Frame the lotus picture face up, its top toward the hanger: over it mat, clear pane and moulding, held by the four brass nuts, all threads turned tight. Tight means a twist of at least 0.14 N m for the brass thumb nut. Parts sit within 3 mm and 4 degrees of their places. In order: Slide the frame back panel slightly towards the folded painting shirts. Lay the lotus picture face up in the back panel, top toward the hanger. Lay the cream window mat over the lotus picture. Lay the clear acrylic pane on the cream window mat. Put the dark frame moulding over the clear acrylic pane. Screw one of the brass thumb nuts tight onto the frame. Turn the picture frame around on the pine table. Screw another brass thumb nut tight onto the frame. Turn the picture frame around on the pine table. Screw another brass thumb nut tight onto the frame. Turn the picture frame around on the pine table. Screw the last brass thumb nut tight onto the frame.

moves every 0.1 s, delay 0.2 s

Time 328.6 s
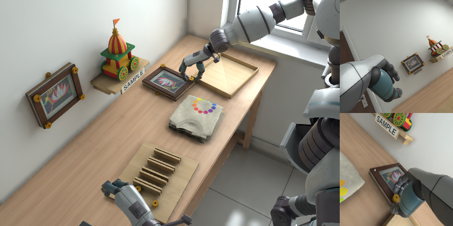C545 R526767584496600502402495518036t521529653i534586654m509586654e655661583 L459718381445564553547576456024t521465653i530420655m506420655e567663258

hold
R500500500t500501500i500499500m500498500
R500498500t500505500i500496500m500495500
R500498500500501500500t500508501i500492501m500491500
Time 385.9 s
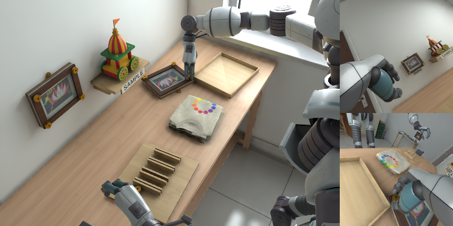C545 R524766590501600500476500403016t521541653i534576654m509577654e624683577 L459718381445564553547576456024t521465653i530420655m506420655e567664258

R501500499500550502500e549479509
R500500499500541502500e535470508
R500500499500532502500e521469506
R500500500500527501500e511470505
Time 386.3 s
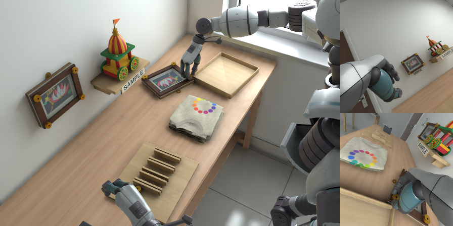C545 R524766590502600501419502442015t521541653i533576654m509577654e645678581 L459718381445564553547577456024t521465653i530420655m506420655e567664258

R500500500500526500500e506471504
R501500500500524500500
R501500500500522501500
R501500500500521501500e501484501
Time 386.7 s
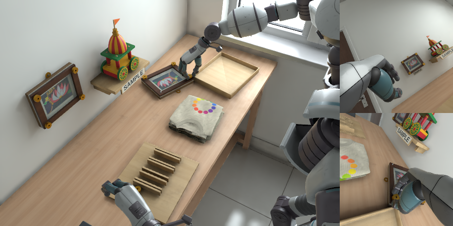C545 R524766590501600500402501481015t520541653i533576654m509577654e650665583 L459718381445564553547576456024t521465653i530420655m506420655e567664258

R500500499500521500500
R499500499501521500500
R499501499501522500500
R500500500500526500500
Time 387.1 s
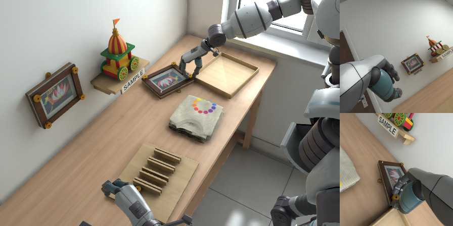C545 R525766590500600500401500512015t520541653i533576654m509577654e651659584 L459718381444564553547577456024t521465653i530420655m506420655e567663258

R500500500500529500500e497509500
R499500500501531500500
R498500500501537499500
R498500500500545499500e473513498
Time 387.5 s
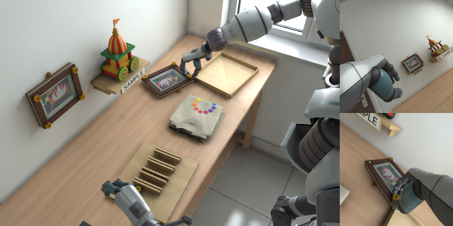C545 R525766590500600499412500547015t520541653i533576654m509577654e652662583 L459718381445564553547576456024t521465653i530420655m506420655e567664258

R499500500500551500500
R499500500501554499500e454514495
R499500500501556498500
R498499499501556498500e446516489
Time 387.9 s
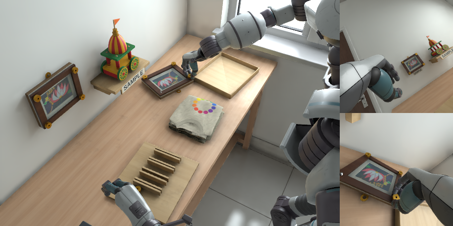C545 R524766590499600499456501590015t520541653i533576654m509577654e643668583 L459718381444564553547577456024t521465653i530420655m506420655e568664258

R499500499501555498500
R499499499500555498500t504518494e450517485
R499500499500555498500
R499499499500555498500e459518482
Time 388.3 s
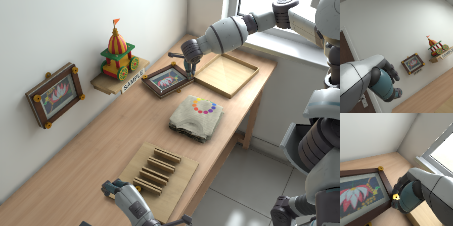C545 R524766590498600500534500594015t520541653i533576654m509577654e623675578 L459718381444564553547577456024t521465653i530420655m506420655e567664258

R500499498499549499500
R500499498499540499500
R501500498499526498500
R500499499499511499500
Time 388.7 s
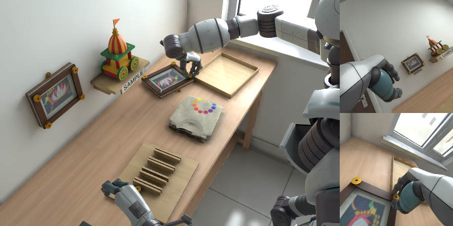C545 R523766590499600501590501544015t521541653i533576654m509577654e607682572 L459718381445564553547576456024t521465653i530420655m506420655e568664258

hold
hold
Rt502513496i499494498m499493497
Rt501504499i500498499m500498499
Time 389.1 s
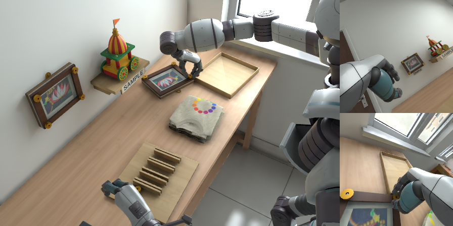C545 R523766590500600500598500522015t521541653i533576654m509577654e604685569 L459718381445564553547576456024t521465653i530420655m506420655e567664258

Rt500499500i500501500m500501500
hold
R500499500500498500500t500499500i500501500m500501500
R500499500500495500500
R500500499500489500500t500497500i500503500m500503500e504493504
R500500499500482500500t500491500i499508500m500507500
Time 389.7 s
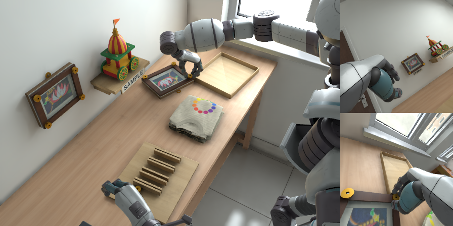C545 R523766590500600500597500524020t521539653i534578654m509579654e604685569 L459718381445564553547577456024t521465653i530420655m506420655e567664258

R500500500500467500500t500490500i500509500m500509500
R501500500500454500500t500494500i500505500m500505500e528484515
R502500500500447500500m500501500
R502500499500445500500e541480516
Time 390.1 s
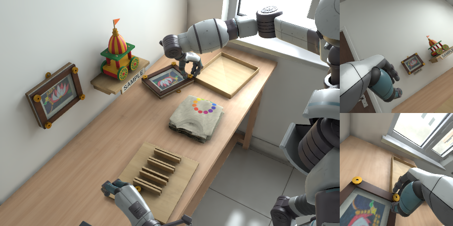C545 R523766590500600500582500558036t521530653i533586654m509587654e607682572 L459718381445564553547576456024t521465653i530420655m506420655e567664258

R501500499500445501500
R501499499499446501500e549482514
R502501499499446501500
R501500500499445501500e552484509
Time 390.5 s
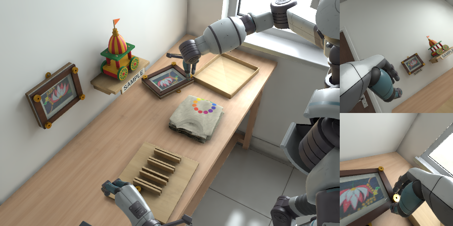C545 R523766589501600500516499599036t521530653i534586654m509587654e623674579 L459718381445564553547577456024t521465653i530420655m506420655e567664258

R501499501499445501500
R501499501499447502500e543483504
R502500500499454502500
R501499501499462502500
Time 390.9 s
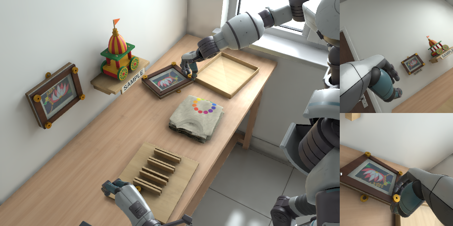C545 R524766589502600501441501580036t521530653i534586654m509587654e642667583 L459718381445564553547577456024t521465653i530420655m506420655e568664258

R500500501498466501500
R500500502498471501500e501483501
R499499501499476501500
R499498501499479501500
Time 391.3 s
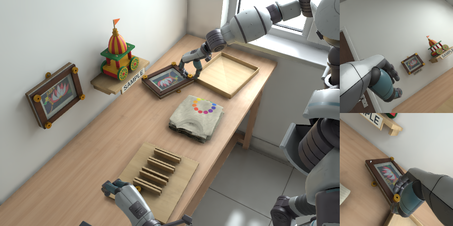C545 R524766589501600501407501537036t521530653i534586654m509587654e651662583 L459718381445564553547577456024t521465653i530420655m506420655e568664258

R501501501499481500500
R500499502499481500500
R499499501499480500500
R499500501499479500500e501519499
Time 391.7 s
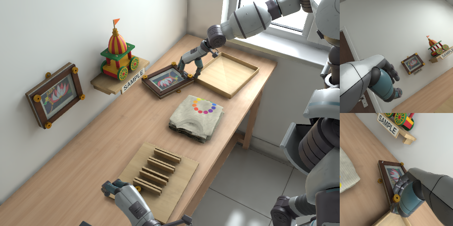C545 R524766589500600501400500507036t521530653i534586654m509587654e650657584 L459718381445564553547576456024t521465653i530420655m506420655e567664258

R499500500500477500500e502529498
R500501500500477500500e500531497
R500499501499477501500e496527496
R500500500499472500500e489531495
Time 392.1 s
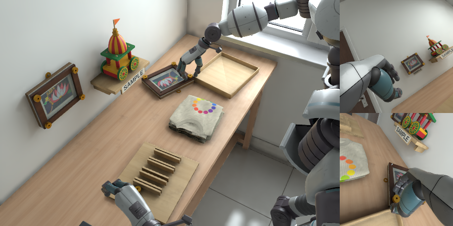C545 R524766589501600501403501475036t521530653i534586654m509587654e649664583 L459718381445564553547576456024t521465653i530420655m506420655e568664258

R499499500500464500500e478536493
R499502500500458500500
R499500502500452500500
R499501501500449499500
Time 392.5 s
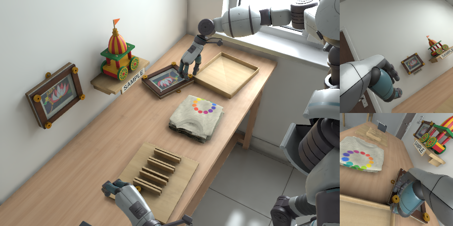C545 R524766590500600500424500435036t521530653i534586654m509587654e645677581 L459718381445564553547576456024t521465653i530420655m506420655e568664258

R498500500501455498500
R498500500501466498500
R499499501501481498500
hold
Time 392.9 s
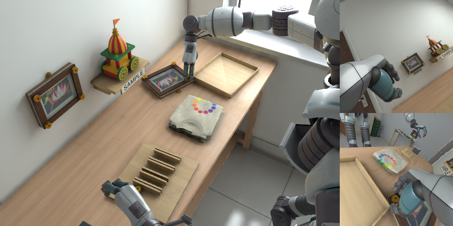C545 R524766590499600499480499402036t521530653i534586654m509587654e625683577 L459718381445565553547576456024t521465653i530420655m506420655e568664258

R501499501501499499500
hold
Rt500501500m500499500
R499501501t500505500i500496500m500495500
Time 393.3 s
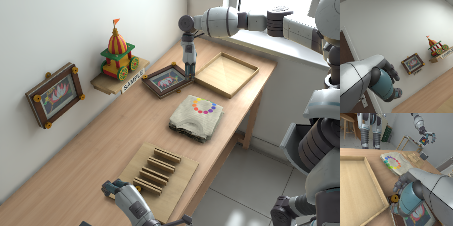C545 R524766590500600499491499400036t521530653i534586654m509587654e619683575 L459718381445564553547577456024t521465653i530420655m506420655e567664258

R500502501t500508500i500493500m500492500
R501502502t500510500i500490500m500489500
R501501502501501500500t500501500i499500500m500499500e500496501
R500500501500502500500t501507498i499497499m500497498
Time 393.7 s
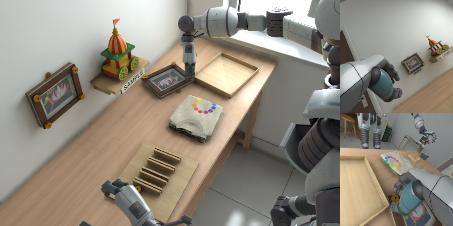C545 R524766590500600500491500400025t521535653i534581654m509581654e619683575 L459718381445564553547576456024t521465653i530420655m506420655e568664258

R500499500500503500500t502514496i499494498m500494497
R500501500500509500500t502517495i499491498m500491497
R500500500500518500500t501512497i500494499m500495499
R501500500500533500500i499493499m499495499
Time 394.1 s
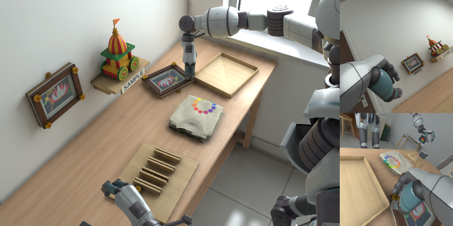C545 R524766590500600500487500401016t522541652i533579654m509576653e619682575 L459718381445564553547576456024t521465653i530420655m506420655e567664258

R501500499500546500500t501514496i499492498m499494498e556495510
R502501500500552501500t501516495i499491497m499493497
R501500499500551502500m500493497e553479509
R500500499500542502500t501517495i498490497m500492497e537470508
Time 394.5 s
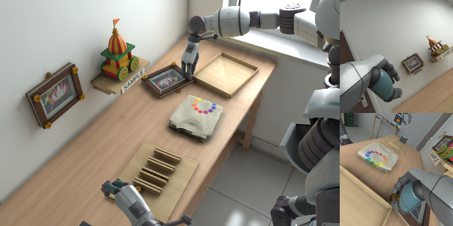C545 R524766590502600500439501421015t522541652i534578654m508575653e633682579 L459718381445564553547577456024t521465653i530420655m506420655e567664258

R500500499500533501500e521467507
R500501499500527501500e512469505
R501501500500526501500e507470504
R501501500500524501500
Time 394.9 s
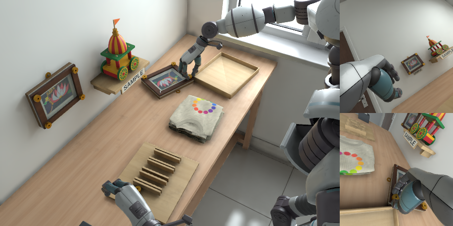C545 R524766590501600500406501467014t522541652i533577654m508575653e648671582 L459718381445564553547577456024t521465653i530420655m506420655e567664258

R501501500500522501500
R500501500500521500500e501484501
R500501499500520500500
R500501499501520500500
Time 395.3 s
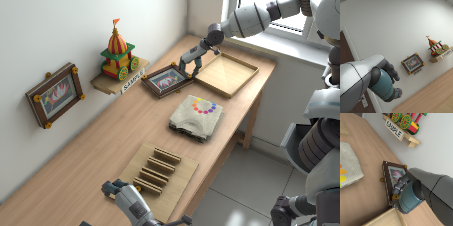C545 R524766590500600500400500500014t522542652i533577654m508575653e651661583 L459718381445564553547577456024t521465653i530420655m506420655e567664258

R500501500501521500500e502504500
R500501500500525500500
R499501500500529500500
R499501501501531500500
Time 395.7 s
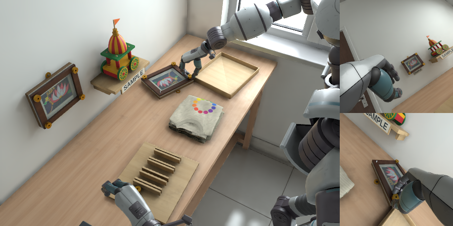C545 R524766590500600500405500530014t522542652i533577654m508575653e651659584 L459718381445564553547576456024t521465653i530420655m506420655e567664258

R499501501501535500500e486511499
R499501500500544500500
R499500500501551499500e464513497
R498501500501554499500
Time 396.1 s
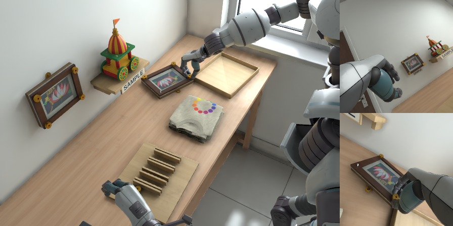C545 R524766590499600499430500571014t522542652i533577654m508575653e649664583 L459718381445564553547577456024t521465653i530420655m506420655e567664258

R498500500501555499500e449514493
R499500499501555498500
R499500499500555498500e447517487
R499500499500556498500
